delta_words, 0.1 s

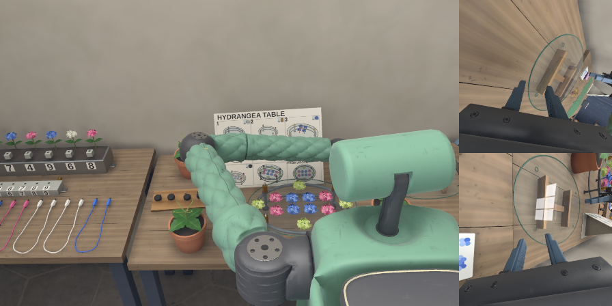R 835 1066 1417, -65 73 -21, -70 -68 -22, 38. L 449 1090 1295, 65 73 21, 70 -68 22, 39. Camera 1168, -4 59 81, 100 7 0

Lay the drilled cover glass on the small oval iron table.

R down 22 tipaway 0 L right 0
